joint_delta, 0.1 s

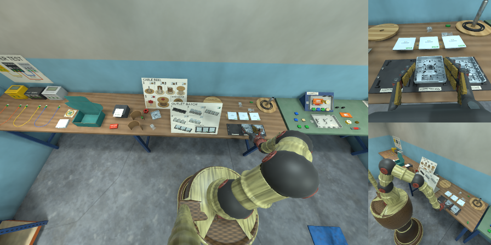R joints 51 26 83 51 117 46 21, 568 -372 897, 84 -1 -54, -1 -100 0, 85. Torso joints 405. Base. Camera 44 188 1881, 50 2 -87, 3 -100 0

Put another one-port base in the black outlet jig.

R500507501495503502496491 B500500500
